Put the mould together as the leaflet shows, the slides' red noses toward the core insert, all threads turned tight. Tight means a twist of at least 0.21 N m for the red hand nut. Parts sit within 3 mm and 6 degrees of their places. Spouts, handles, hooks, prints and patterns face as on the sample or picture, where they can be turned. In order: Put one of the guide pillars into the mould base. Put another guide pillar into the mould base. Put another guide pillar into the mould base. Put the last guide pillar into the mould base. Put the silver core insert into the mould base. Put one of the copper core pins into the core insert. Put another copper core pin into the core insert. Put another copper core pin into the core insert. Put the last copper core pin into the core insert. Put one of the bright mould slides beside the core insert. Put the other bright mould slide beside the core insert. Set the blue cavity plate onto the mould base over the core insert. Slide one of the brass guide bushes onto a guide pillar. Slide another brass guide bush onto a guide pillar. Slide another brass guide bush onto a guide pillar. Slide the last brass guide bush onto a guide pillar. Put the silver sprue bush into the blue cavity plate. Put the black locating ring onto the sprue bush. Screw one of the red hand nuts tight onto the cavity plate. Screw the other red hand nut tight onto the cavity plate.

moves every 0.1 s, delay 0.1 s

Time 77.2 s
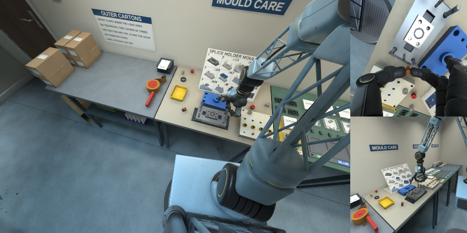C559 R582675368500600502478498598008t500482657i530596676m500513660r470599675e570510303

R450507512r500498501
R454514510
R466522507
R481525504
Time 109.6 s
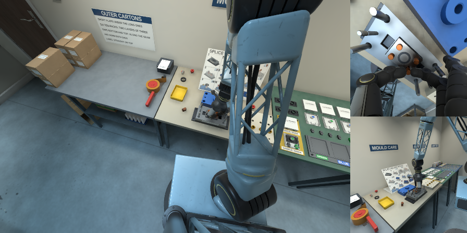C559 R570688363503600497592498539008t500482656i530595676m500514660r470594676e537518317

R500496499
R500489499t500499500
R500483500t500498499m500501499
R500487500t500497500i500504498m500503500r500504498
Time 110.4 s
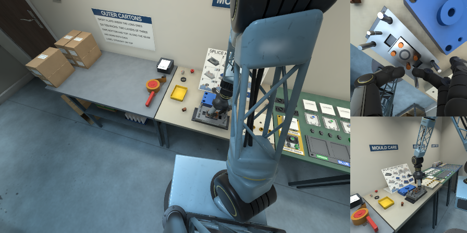C559 R570683362503600497592498539016t500479657i530614665m500518660r470611667e537515312

R501501500502500500500t500505501m500495500
R502502500503500501500
R502502499503500501500t500505500m500495500
R501503500t500504500m500495500
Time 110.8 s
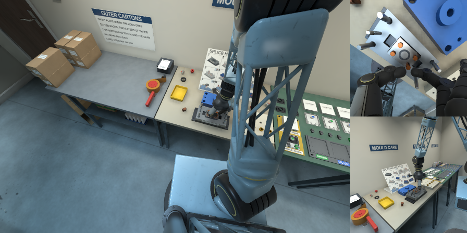C559 R570683362502600501592498539007t500483658i530624657m500514660r470624657e539514311

R500503500t500504500m500495500
R500504500t500504500m500495500
R500508500t500504500m500496500
R500513500t500504500m500497500
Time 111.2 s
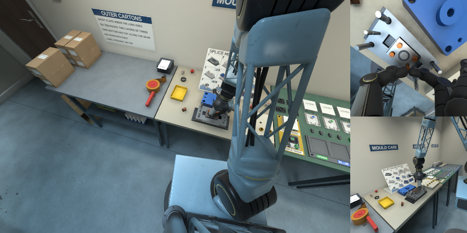C559 R570686363502600501592498539000t500488657i530624657m500508660r470624657e540515313

R500516500t500499500m500499500
R500516500t500505496i500497503m500488493r500497503
R500516500t500512493i500494505m500478486r500493506
R500519500t500517490i500493506m500472480
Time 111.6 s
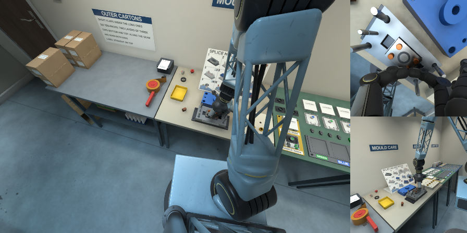C559 R570689363502600501592498539000t500489653i530621660m500507656r470620661e541517317

R501518500t500517492i500492506m500472483r500492506
Ri500492506r500492506
Rt500515495i500492506m500473486r500492506
Ri500492505r500492505
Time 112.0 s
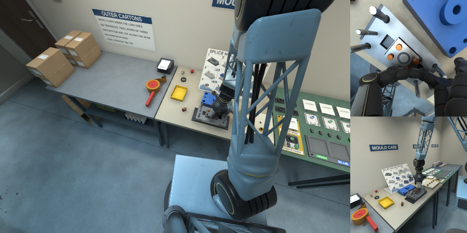C559 R571689363502600502592498539000t500490651i530613666m500507654r470612667e541517317

R500515500i500493504m500474486r500493504
R500504500t500506499i500501500m500485493r500500499
R500492500t500489506i500511493m500508502r500512492
R500485499t500478505i500514490m500524504r500517487
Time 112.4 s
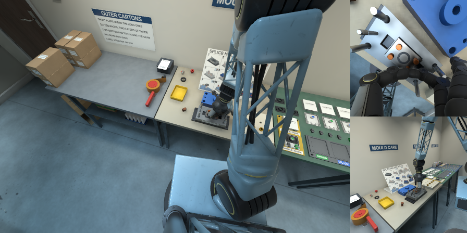C559 R570687362502600501592498539000t500488654i530612667m500507656r470610668e540516315

R499479501t500477505i500512490m500526504r500514489
R490476510t500482504i500508493
R479477522r500503497
R465484536m500503500
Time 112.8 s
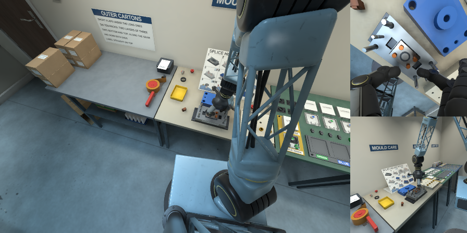C559 R566678367502600501592498539042t500467659i530624658m500532660r470620661e537513308

R457495545
R453503551t500500499r500503497
R452505551r500506494
R454506551500499501500
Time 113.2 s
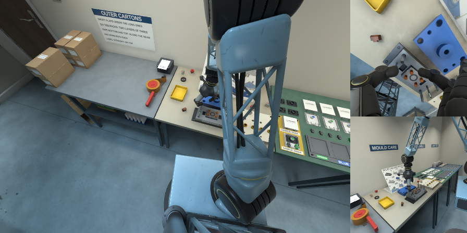C559 R548677387503600500592497539044t500465659i530624657m500532660r470618663e524520315

R455506552500495501500
R459507550501484501500
R464506547501472500500
R470505543501466501500e498518523
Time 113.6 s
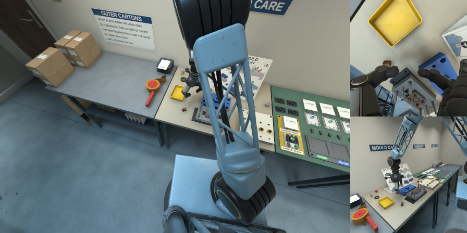C559 R530680407503600500582497557044t500465658i530624657m500532660r470619662e517530325

R473504542501465501500
R476504540501465501500
R480504539501465501500
R483504539501465501500
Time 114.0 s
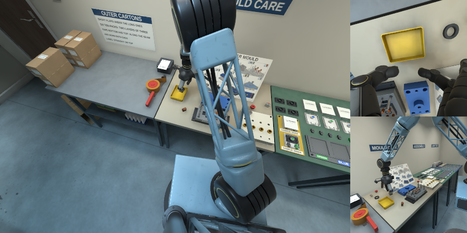C559 R520682424502600501544498590044t500465658i530624657m500532660r470619662e518538335

R486504540501465501500
R490503540501466500500
R494503541501466500500
R500504540501466501500
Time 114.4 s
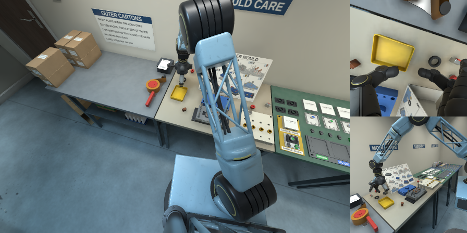C559 R514683443501600502488498599044t500465658i530624657m500532660r470619662e522547346

R507504540501466501500
R517503538501466501500
R523502536501465501500
R529502535501465501500
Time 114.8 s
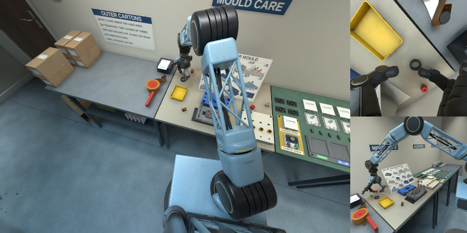C559 R520685457499600502447498585044t500465658i530624657m500532660r470619662e533557357

R531504535501466500500
R533507535501466500500
R533511535501467500500e527536523
R528518529501472501500e521536520
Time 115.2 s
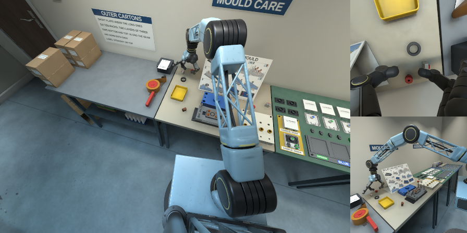C559 R533687472498600501413498549044t500465658i530624657m500532660r470619662e546570366

R518522520501478501500e515532516
R509516510501488500500e508519509
hold
R500499500
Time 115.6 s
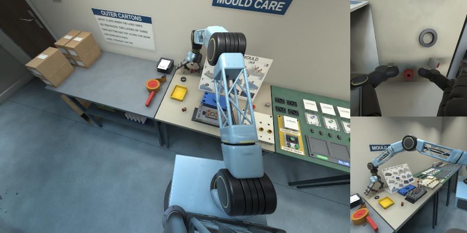C559 R538693477497600501405497530044t500465658i530624657m500532660r470619662e550579371

R500499499500500500500
hold
R500500500
R499499500500498500500
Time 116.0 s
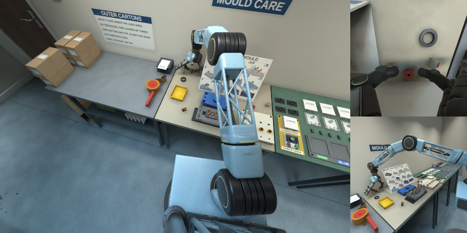C559 R538693477497600501405497530044t500465658i530624657m500532660r470619662e550579371

R494496502500487500500
R489492503501475500500
R485493503501468500500
R485497503500467499500
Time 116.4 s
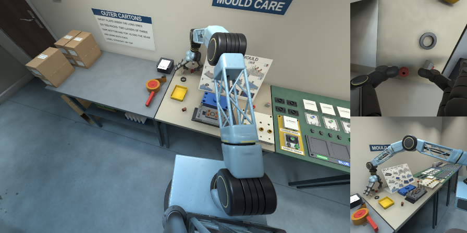C559 R534691478497600501400497500044t500465658i530624657m500532660r470619662e550579371

R485500504500467499500
R485501504500468500500
R486499503500468500500
R486501503500467500500
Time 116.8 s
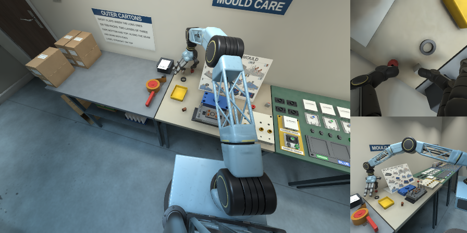C559 R527691480498600499414498449044t500465658i530624657m500532660r470619662e550584373

R485502504500467500500
R485502504500468500500
R484504504500468500500
R484505504500470500500
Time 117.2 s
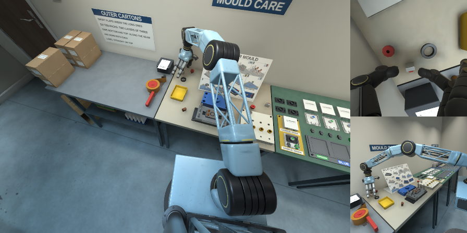C559 R522692481499600498442497418044t500465658i530624657m500532660r470619662e548591375

R490504502500481500500
hold
R501500500
hold
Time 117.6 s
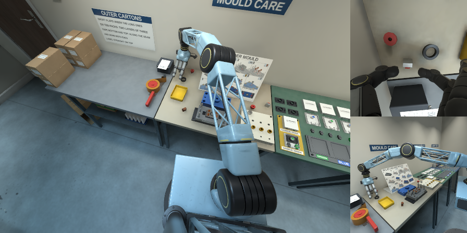C559 R519693482499600497457497410044t500465658i530624657m500532660r470619662e546593376

hold
hold
R500506500t500505499m500497500
R500513500t500507499m500495500
R500518500500500501500t500506500
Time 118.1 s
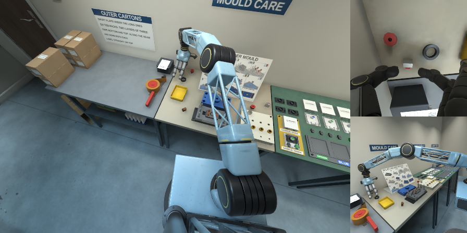C559 R519695482499600497457497410041t500467658i530624657m500531660r470619662e546595376

R500517500t500504500m500495500
R500513500t500503500m500495500
R500509500t500503500m500495500
R500505500t500503500m500495500
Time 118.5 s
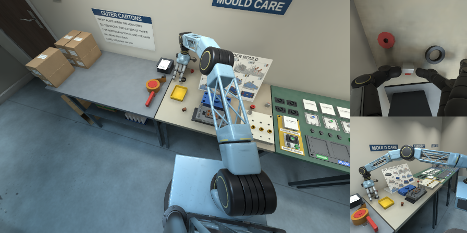C559 R519701482498600497457497410030t500472658i530624657m500525660r470619662e547598376

Rt500503500m500495500
Rt500503500m500499500
Rt500501498i500499501m500496498r500505496
Rt500504497i500493506m500491496r500501499
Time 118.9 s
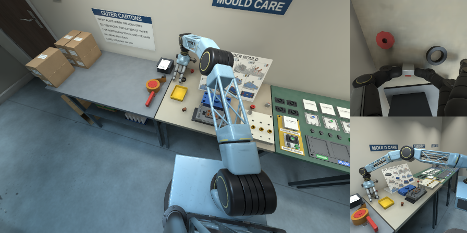C559 R519702482498600497457497410025t500474658i530624657m500522660r470619662e547598377

Rt500506496m500487493r500497503
Ri500492506m500488494r500493506
R500498500t500508497i500492506m500487495r500493505
R500496500i500492506r500493505
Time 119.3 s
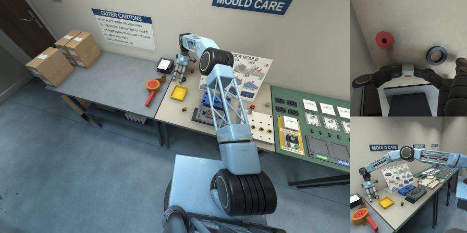C559 R519702482498600497457497410022t500474657i530615664m500520659r470613667e547598377

R500493500t500508497i500492505
R500487500i500492505r500499500
R500481499500502500500i500492505m500487494
R501468498500509500500i500492505
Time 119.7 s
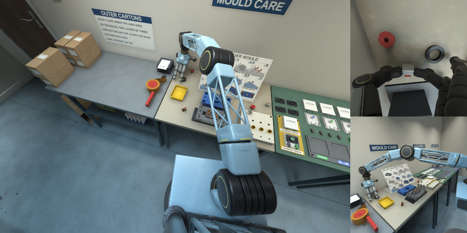C559 R519697482498600497456497410022t500474658i530606671m500520660r470604673e547595376

R502457496500517500500i500492505
R504447489500524500500e510456487
R506444480499529500500e514446481
R510451470499532500500e522441476
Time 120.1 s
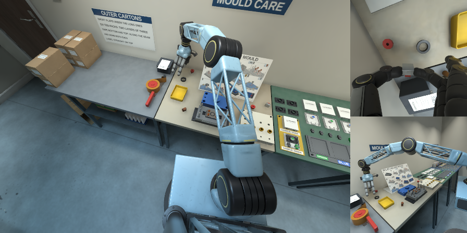C559 R521675476498600499426497433022t500474658i530598675m500520660r470602674e550578371

R512463461499532501500e529442473
R514478454499532501500e528444469
R515488450499533500500e518446466
R515495448499534500500e508451466
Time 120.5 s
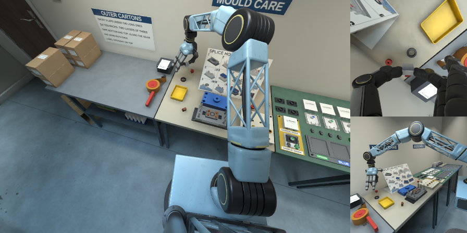C559 R526667460497600500405497469022t500474658i530598676m500520660r470602674e560554358

R516498448499534501500
R516500449498534501500
R515500450498534500500
R514500451498534500500
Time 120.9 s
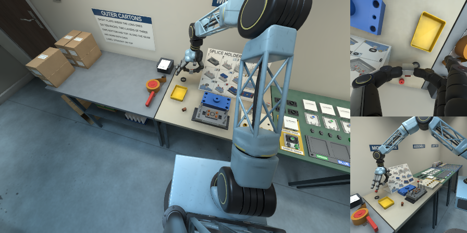C559 R532667438497600501402496518022t500474658i530598676m500520660r470602674e561536343

R515499450499534500500
R516499450499534500500
R516499450499534500500
R515499450499534500500
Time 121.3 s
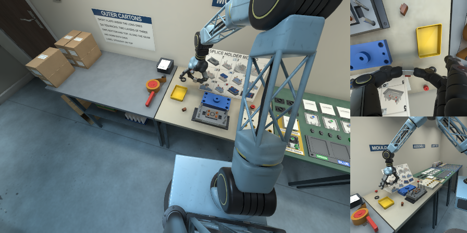C559 R539667417497600503423496563022t500474658i530598676m500520660r470602674e558523328

R515499449499534500500
R516500448499533500500
R516501448499533500500
R517504446499534500500
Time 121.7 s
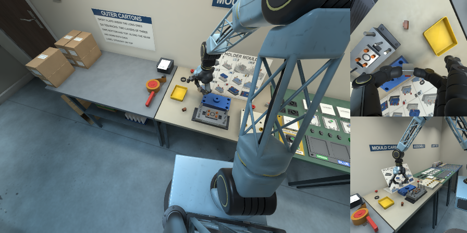C559 R546667393499600504468496595022t500474658i530598676m500520660r470602674e555514314

R516510445499534500500
R515524450499533501500
R513539459498532500500
R508545474498527500500
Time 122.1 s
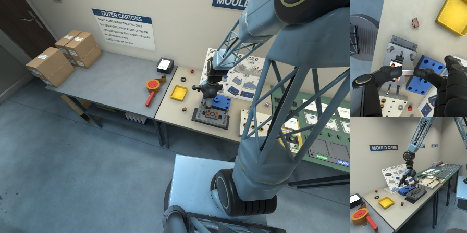C559 R552679374500600503515497599022t500474658i530598676m500520660r470602674e552512308

R503541487499520500500
R501526495500512500500
R501510499
hold
